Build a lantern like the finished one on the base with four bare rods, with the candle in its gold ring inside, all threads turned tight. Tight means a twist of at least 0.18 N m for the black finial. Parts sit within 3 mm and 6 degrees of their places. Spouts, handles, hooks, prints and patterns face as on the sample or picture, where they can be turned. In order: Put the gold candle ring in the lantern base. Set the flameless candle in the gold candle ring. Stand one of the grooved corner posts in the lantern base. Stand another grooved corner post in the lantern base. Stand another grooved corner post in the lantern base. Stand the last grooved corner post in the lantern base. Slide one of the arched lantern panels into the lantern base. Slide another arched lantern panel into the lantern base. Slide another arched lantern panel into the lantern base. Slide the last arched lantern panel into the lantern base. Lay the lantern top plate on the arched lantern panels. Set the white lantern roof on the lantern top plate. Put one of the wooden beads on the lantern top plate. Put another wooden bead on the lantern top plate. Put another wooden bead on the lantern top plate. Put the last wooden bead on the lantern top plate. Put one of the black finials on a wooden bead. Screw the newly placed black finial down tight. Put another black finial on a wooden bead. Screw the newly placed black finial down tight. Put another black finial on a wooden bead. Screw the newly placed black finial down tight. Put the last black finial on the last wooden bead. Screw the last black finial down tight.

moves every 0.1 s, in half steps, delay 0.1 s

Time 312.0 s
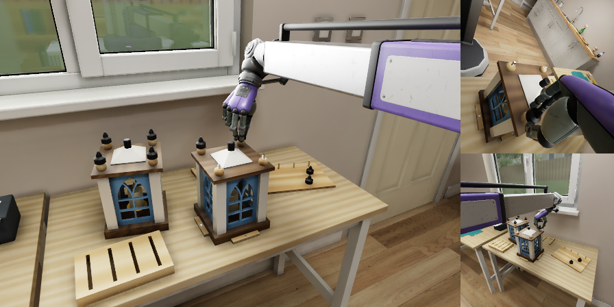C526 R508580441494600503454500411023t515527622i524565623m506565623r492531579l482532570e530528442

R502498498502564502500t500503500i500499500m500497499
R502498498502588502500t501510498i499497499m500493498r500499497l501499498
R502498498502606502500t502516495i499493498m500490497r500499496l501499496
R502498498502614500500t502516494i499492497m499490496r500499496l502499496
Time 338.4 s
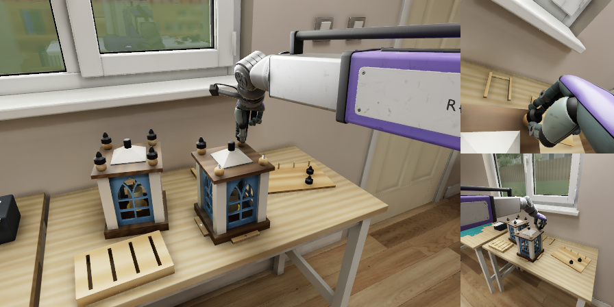C526 R508581441494600501511500599016t510531621i525560622m506563622r492528568l483530559e524528391

Rt510523491i497489497m500490496
Rt510525489i497487496m500488495r500500497l500501499
R504498500500508500500t511527489r500500497
R504498500500520502500i496486496
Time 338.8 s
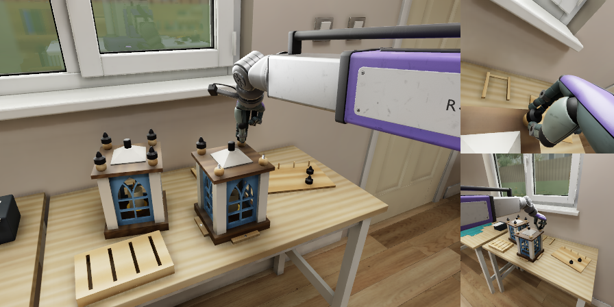C526 R508581441495600501513500599016t511531621i525561623m507563622r492528565l483531557e524528391

R502498500500530502500l501500500
R502498500500534502500
R502498500500534502500
R500498500500534502500t513527488r500501498
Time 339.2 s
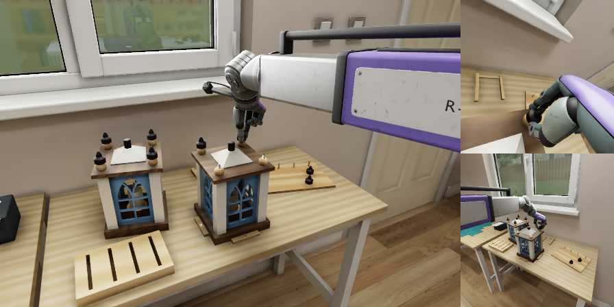C526 R508581441494600502530500595016t511531622i524561623m507563622r492528565l483531556e520528391

R500498500500528502500
hold
hold
Rt515528488
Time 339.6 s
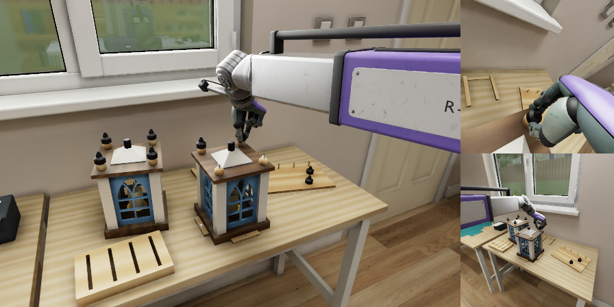C526 R508581441493600503544500590016t510531622i524561623m507563622r492529564l483531556e516528392

hold
R502498500500502500500
R502498498502512500500
R502500498502520502500t516528487i497485496
R502500498500526502500
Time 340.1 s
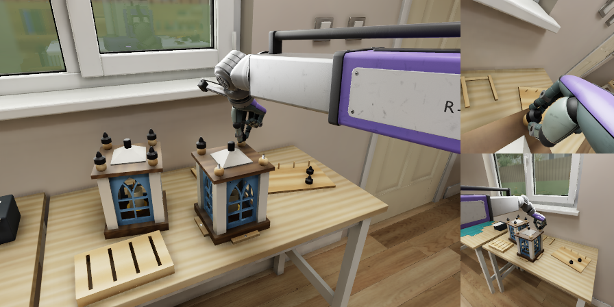C526 R508581441493600504550500587016t511531622i524561623m507563622r492529564l483531556e515528392

R500498498500526502500
R500498500500518500500
hold
hold
